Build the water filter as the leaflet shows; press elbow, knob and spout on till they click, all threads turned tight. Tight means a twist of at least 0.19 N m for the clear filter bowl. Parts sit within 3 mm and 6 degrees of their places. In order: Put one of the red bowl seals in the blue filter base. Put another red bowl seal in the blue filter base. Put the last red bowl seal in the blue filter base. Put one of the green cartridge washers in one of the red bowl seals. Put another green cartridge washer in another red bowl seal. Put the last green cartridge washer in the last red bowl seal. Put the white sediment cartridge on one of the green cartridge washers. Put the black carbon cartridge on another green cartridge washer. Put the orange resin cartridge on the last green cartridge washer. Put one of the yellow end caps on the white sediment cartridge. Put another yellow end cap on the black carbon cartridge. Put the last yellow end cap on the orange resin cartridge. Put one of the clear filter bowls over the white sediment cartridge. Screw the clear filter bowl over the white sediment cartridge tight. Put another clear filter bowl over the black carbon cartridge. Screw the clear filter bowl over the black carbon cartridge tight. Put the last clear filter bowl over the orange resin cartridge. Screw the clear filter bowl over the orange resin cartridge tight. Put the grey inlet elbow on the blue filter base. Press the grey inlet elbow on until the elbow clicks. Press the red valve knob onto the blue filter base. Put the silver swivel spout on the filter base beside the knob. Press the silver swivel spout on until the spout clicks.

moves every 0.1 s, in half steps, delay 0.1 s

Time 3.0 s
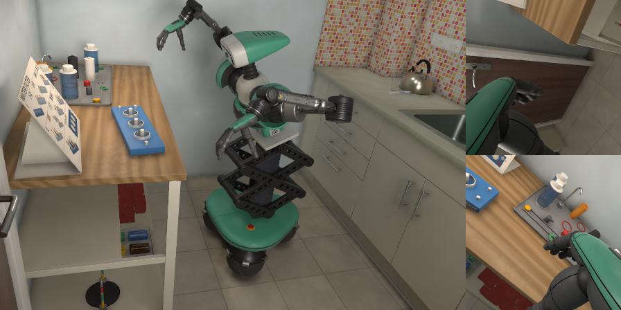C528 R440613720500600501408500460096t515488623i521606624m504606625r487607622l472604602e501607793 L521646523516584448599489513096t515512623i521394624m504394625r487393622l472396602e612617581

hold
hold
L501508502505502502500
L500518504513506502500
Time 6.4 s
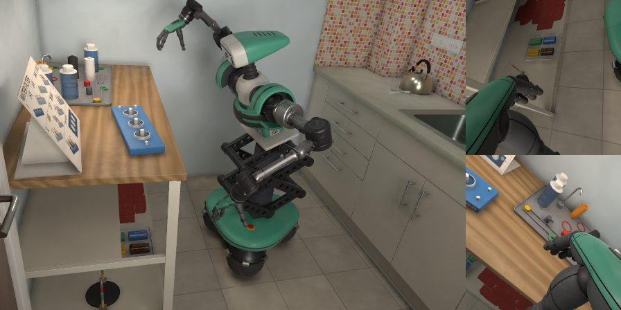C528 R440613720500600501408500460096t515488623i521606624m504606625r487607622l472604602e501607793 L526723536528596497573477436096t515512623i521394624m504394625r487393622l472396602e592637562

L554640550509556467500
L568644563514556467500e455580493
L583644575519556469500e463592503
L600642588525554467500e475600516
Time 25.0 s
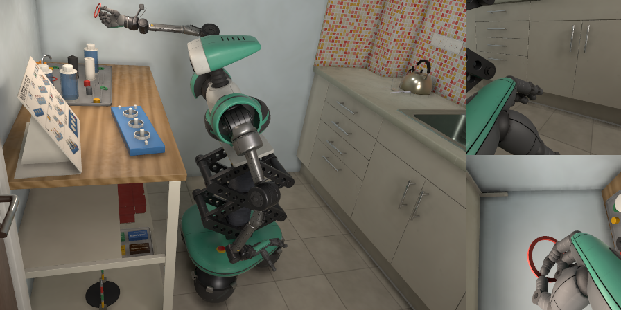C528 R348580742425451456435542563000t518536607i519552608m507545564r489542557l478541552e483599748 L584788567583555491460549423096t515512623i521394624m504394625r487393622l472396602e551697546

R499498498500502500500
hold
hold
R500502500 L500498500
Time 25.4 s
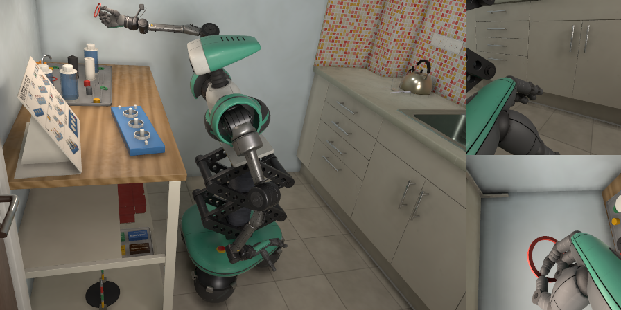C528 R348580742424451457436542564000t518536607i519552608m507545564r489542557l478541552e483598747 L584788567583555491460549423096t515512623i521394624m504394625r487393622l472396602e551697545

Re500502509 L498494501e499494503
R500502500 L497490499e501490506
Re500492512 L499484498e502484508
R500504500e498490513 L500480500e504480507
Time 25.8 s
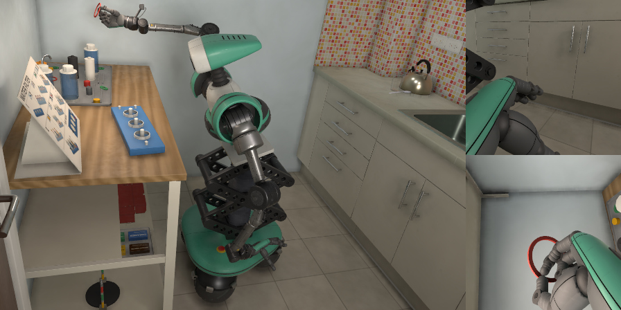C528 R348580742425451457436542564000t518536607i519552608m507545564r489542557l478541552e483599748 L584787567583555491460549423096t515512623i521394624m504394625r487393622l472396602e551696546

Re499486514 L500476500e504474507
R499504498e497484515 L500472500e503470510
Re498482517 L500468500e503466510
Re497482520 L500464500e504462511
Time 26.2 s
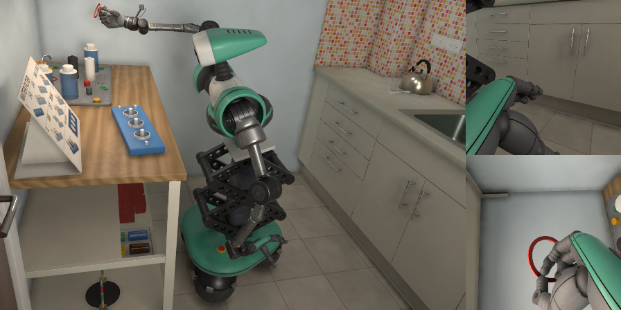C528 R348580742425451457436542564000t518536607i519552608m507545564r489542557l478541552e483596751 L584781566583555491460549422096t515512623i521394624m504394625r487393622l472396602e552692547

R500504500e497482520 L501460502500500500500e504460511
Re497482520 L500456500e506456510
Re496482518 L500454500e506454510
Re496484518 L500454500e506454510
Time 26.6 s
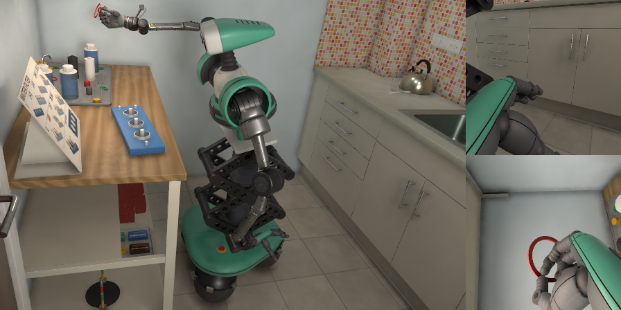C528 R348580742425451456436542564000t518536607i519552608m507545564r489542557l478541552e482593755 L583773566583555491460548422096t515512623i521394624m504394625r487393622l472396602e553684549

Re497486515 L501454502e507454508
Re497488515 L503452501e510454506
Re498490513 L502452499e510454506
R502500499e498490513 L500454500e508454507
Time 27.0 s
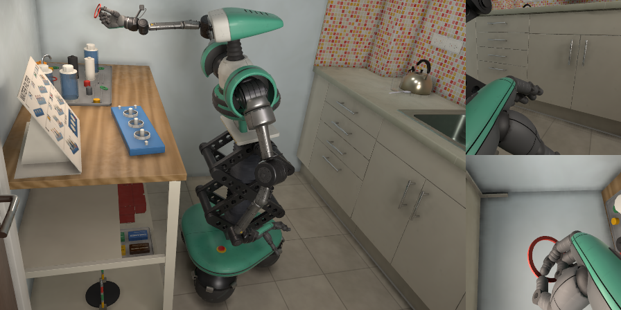C528 R348581742425451456436542564000t518536607i519552608m507545564r489542557l478541552e481590758 L584765567583555491459548422096t515512623i521394624m504394625r487393622l472396602e554675551

Re500492512 L500456500500500500500e505458509
Re499494510 L501456502e505458509
Re499494510 L500456500e505458509
R500500500e499496507 L503458501e503460510
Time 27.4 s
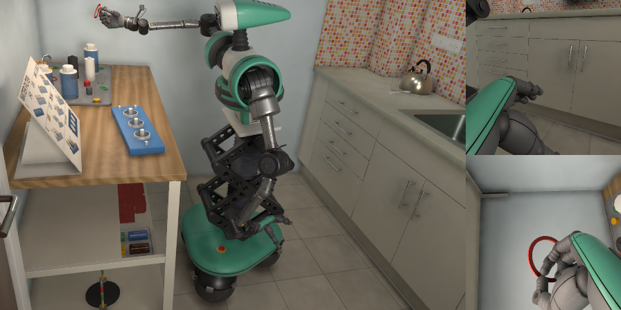C528 R348580742425451456436542564000t518536607i519552608m507545564r489542557l478541552e481588760 L584755567583555491459548422096t515512623i521394624m504394625r487393622l472396602e556666552

Re499500507 L502460499e501462513
Re501502506 L501464502e495464516
R502498499e500502504 L500468500e492466518
Re501502502 L500472500e496472514
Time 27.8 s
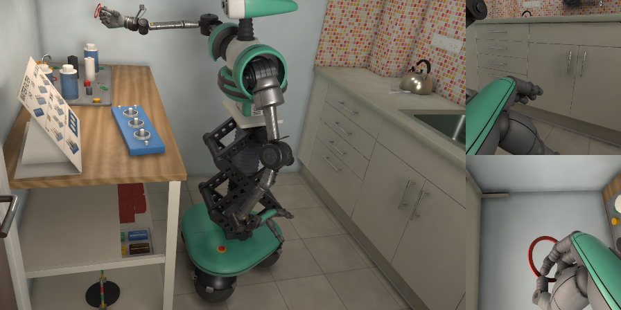C528 R348580742425451456436542564000t518536607i519552608m507545564r489542557l478541552e481588762 L584747567583555491460548422096t515512623i521394624m504394625r487393622l472396602e556658554

Re501502502 L502476499e499478507
L501482502e504484503
R500496500 L500486500e504488503
L500490500
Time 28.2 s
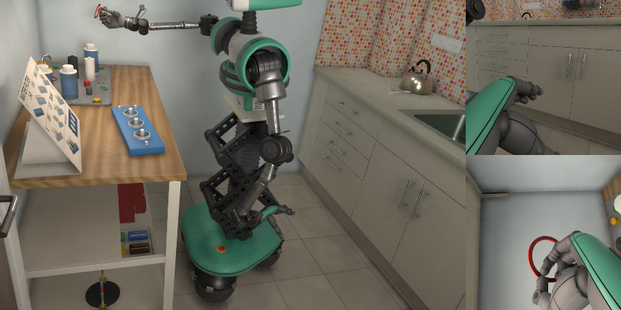C528 R348580742425451456436542564000t518536607i519552608m507545564r489542557l478541552e481589762 L584743567583555491460548422096t515512623i521394624m504394625r487393622l472396602e556653556

hold
hold
L500498500
hold
hold
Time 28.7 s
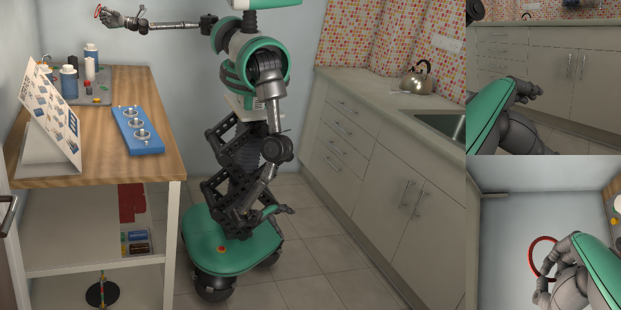C528 R348580742425451456436542564000t518536607i519552608m507545564r489542557l478541552e481588762 L584742567583555491459548422096t515512623i521394624m504394625r487393622l472396602e556652556

R501500497
R507510484494498494500
R514526464489496488500
R524542441482492480500
R530556423475490475500
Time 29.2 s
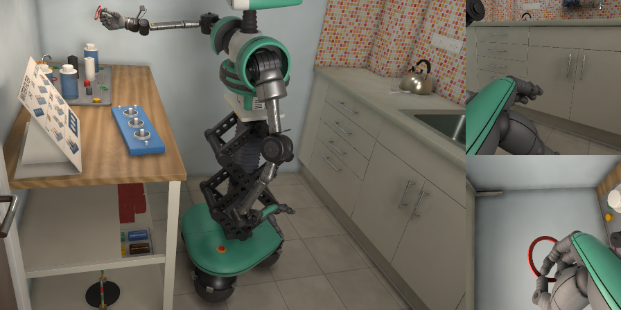C528 R349583739423452457437547561000t518536607i519552608m507545564r489542557l478541552e481586762 L584742567583555491459548422096t515512623i521394624m504394625r487393622l472396602e557652556

R533562417473490472500
R534564414473490472500
R533562417473490472500
R533564417472490470500
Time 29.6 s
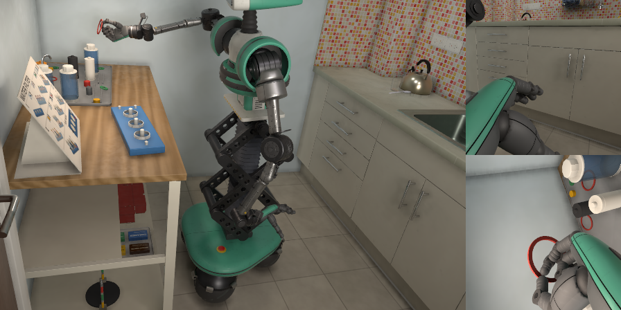C528 R354594725418459460442565549000t518536607i519552608m507545564r489542557l478541552e482581762 L584742567583555491459548422096t515512623i521394624m504394625r487393622l472396602e557652556

R533564417472490470500
R532564415473488472500
R532564418473488472500
R532564418474490471500
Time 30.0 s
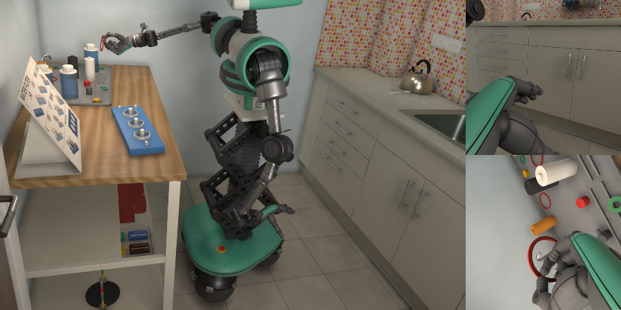C528 R362609706413469461457586529000t518536607i519552608m507545564r489542557l478541552e481587762 L584742567583555491459548422096t515512623i521394624m504394625r487393622l472396602e557652556

R532564415473490469500
R533562412472488470500
R531552413473488472500t500505498
R532542415473490472500e484558475
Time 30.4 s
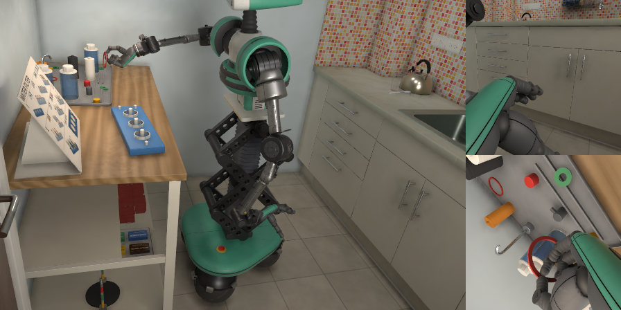C528 R368623690411480460475596509000t518536607i519552608m507545564r489542557l478541552e479603760 L584742567583555491459548422096t515512623i521394624m504394625r487393622l472396602e557652556

R533524417476494470500e479554471
R534510419480496465500e470548464
R533492420486498462500
R531480421491500459500
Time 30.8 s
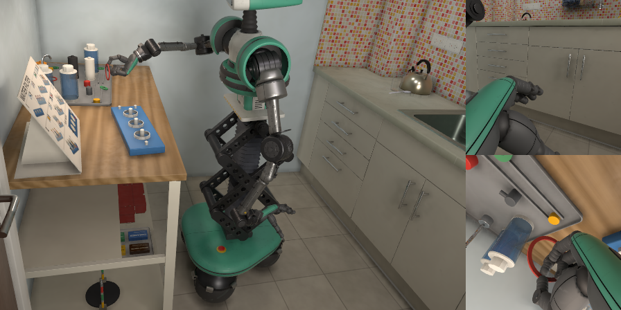C528 R375630673409492458496600491000t518537607i519553608m507545564r489542557l478541552e475614754 L584742567583555491459548422096t515512623i521394624m504394625r487393622l472396602e557652556

R531468421493502458500
R533458420493502458500
R533454420491502459500
R533452420492502461500
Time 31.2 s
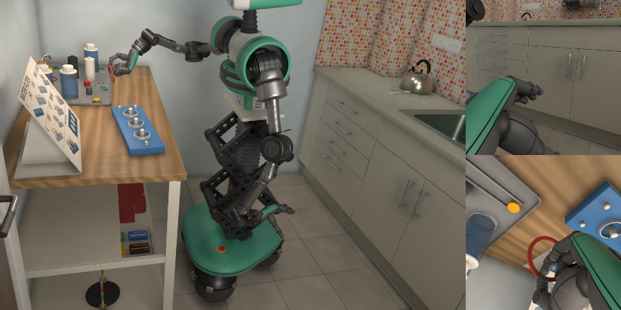C528 R381625657410515459523596485000t518537607i519553608m507545564r489542557l478541552e463621742 L584742567583555491459548422096t515512623i521394624m504394625r487393622l472396602e556652557

R532452422494502460500
R532452422493502458500
R532452422493502458500
R532454422493502458500
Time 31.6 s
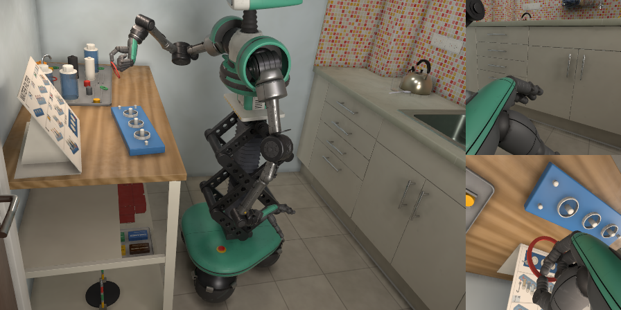C528 R387618644415535459545587480000t518537607i519553608m507545564r489542557l478541552e449620724 L584742567583555491459548422096t515512623i521394624m504394625r487393622l472396602e556652557

R532456422493502458500
R535462423491502459500
R534472426492502461500e476470429
R536484429495504462500e482470439
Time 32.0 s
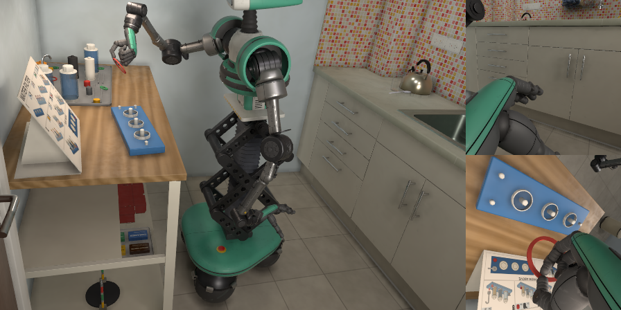C528 R395609626430557458570567474000t518537607i519553608m507545564r489542557l478541552e441614706 L584742567583555491459548422096t515512623i521394624m504394625r487393622l472396602e556652557

R538496428502510471500e486472439
R544508427513516483500e490468441
R550524426524522493500e491464443
R551538428529526498500e495466438
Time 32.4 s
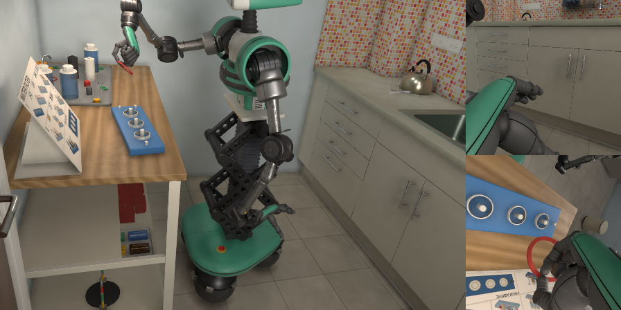C528 R403608612440571464580552470000t518537607i519553608m507545564r489542557l478541552e437608693 L584742567583555491460548422096t515512623i521394624m504394625r487393622l472396602e556652556

R554552428530526499500e499464436
R553558431530526499500e501452437
R554564433531526501500e506442433
R555566435532526500500e515444420
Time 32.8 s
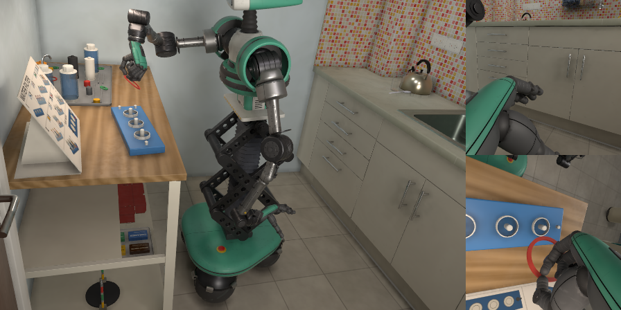C528 R413618598437577491575557467000t518537607i519553608m507545564r489542557l478541552e437600680 L584742567583555491459548422096t515512623i521394624m504394625r487393622l472396602e556652556

R555568435531526498500e527452409
R551570437529524498500e538460400
R541580447523520501500e542480412
R530586460518516499500e541510431
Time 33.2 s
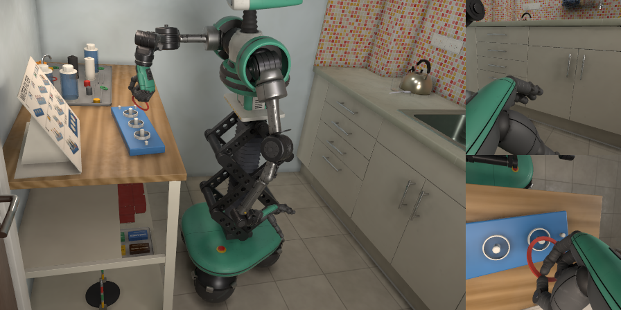C528 R423632586438576520569564467000t518537607i519553608m507545564r489542557l478541552e442590662 L584742567583555491459548422096t515512623i521394624m504394625r487393622l472396602e556652556

R518580479509508500500e526528460
R508566491
R502538499
hold
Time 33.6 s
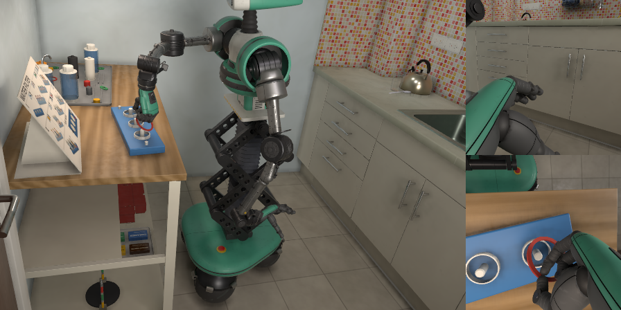C528 R427647581440574531566568468000t518537607i519553608m507545564r489542557l478541552e448593652 L584742567583555491459548422096t515512623i521394624m504394625r487393622l472396602e557652556

hold
hold
hold
R496502505497502490500
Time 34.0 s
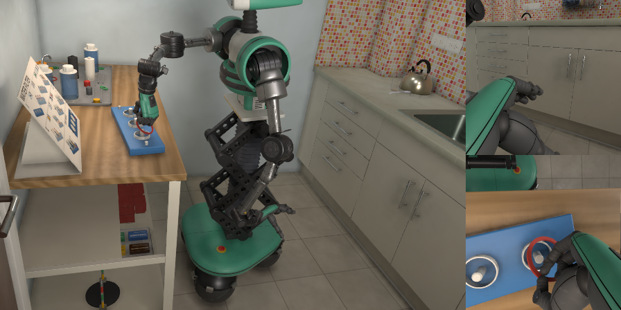C528 R427649581440574530567567468000t518537607i519553608m507545564r489542557l478541552e448594652 L584742567583555491459548422096t515512623i521394624m504394625r487393622l472396602e557652556

R492508509493502483500
R488514511492502482500
R492518509494500485500
R496522505497500490500
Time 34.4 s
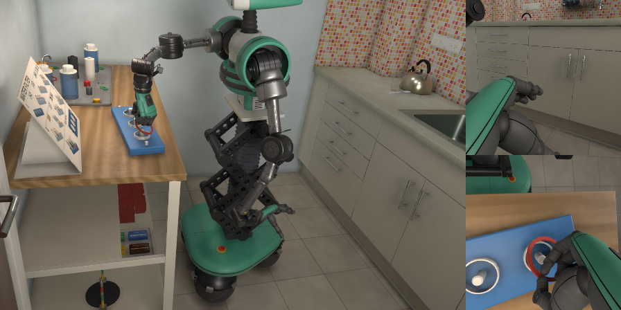C528 R426652582448581527572559464000t518537607i519553608m507545564r489542557l478541552e446596655 L584742567583555491459548422096t515512623i521394624m504394625r487393622l472396602e557652556

R499526503
R497520502
R492508502
hold
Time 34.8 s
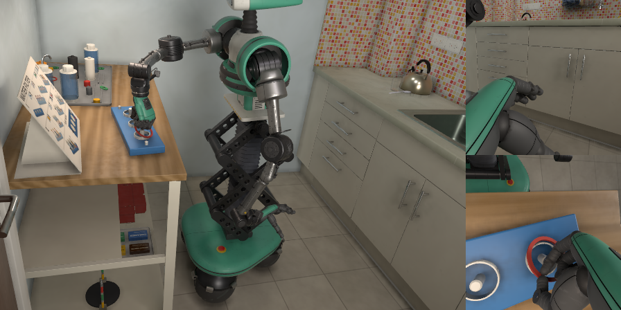C528 R426656583450583527574556464000t518537607i519553608m507545564r489542557l478541552e446599656 L584742567583555491459548422096t515512623i521394624m504394625r487393622l472396602e557652556

hold
hold
hold
R498500501t500503499i501496498
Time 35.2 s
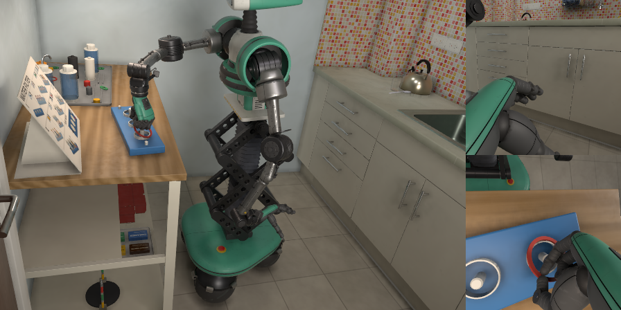C528 R425656583450583527574556464000t518537607i519553608m507545564r489542557l478541552e446599656 L584742567583555491459548422096t515512623i521394624m504394625r487393622l472396602e557652556

Rt500501499i500499499
Rt500499500i500501500
Rt500498500
Rt500497500i500502500
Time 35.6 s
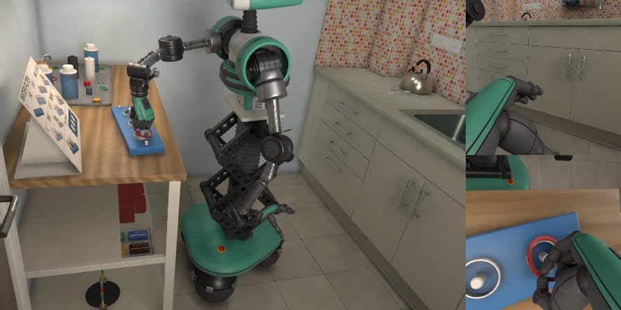C528 R425656583450582527574557464000t518537606i519553608m507545564r489542557l478541552e446599656 L584742567583555491459548422096t515512623i521394624m504394625r487393622l472396602e557652556

Rt500497500i500503500
Rt500496500i499505500
Rt500498500i499506500
hold
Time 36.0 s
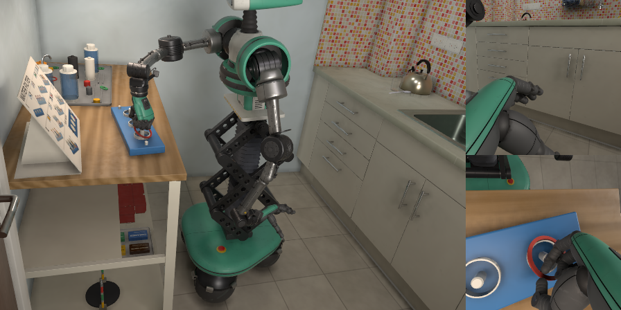C528 R425656583450583527574556464002t518533606i519556607m507545564r489542557l478541552e446599656 L584742567583555491459548422096t515512623i521394624m504394625r487393622l472396602e557652556

R500500500t500501500i499505501
R500496500
R500472500i499504502
R501450502
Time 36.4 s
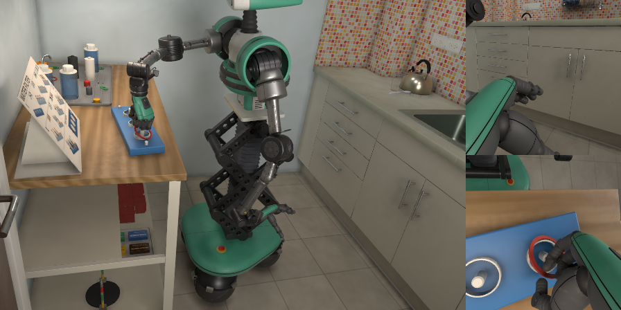C528 R425655583450583527574556464004t518533606i518559607m507545564r489542557l478541552e446598656 L584742567583555491459548422096t515512623i521394624m504394625r487393622l472396602e556652556

R501454502m500499503r500500502l500500502
Ri500499500m500499506l500500503
Rm500499507r500498506l500499503
Rm500500506l500500503
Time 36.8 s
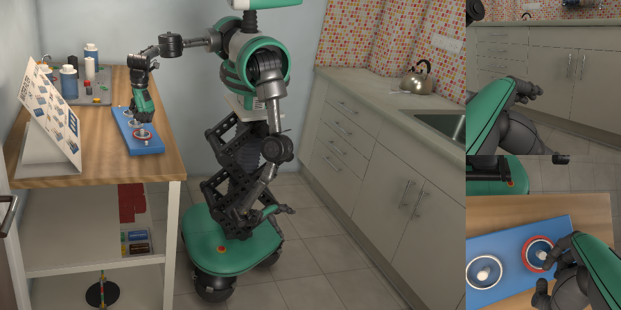C528 R425648584450583527574556464004t518533606i518562608m507544567r490542559l478541554e445596656 L584742567583555491459548422096t515512623i521394624m504394625r487393622l472396602e557652556

Rm500499503r500500504l501498504
R500492500498504501500t500503500i500498499m499500503r500500504l501499504
R500478500496512500500t500502499i500497498m499500501r500500502l501499502e494482506
R499458498492522498500t500501500i500497500m500501501r500499502l501500501e491464512
